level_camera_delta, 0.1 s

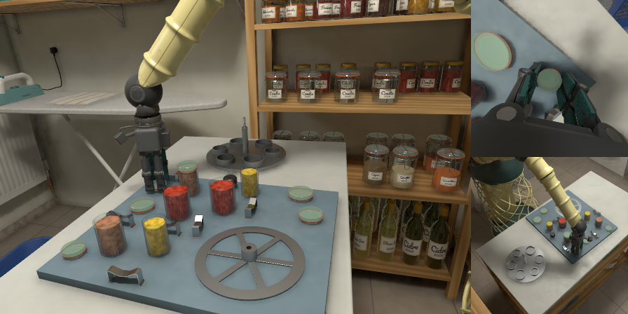R -225 367 789, -1 100 0, -3 0 100, 42. Base. Camera 410, -2 37 93, 100 6 0

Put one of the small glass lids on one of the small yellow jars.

R500494500500500500492 B500500500
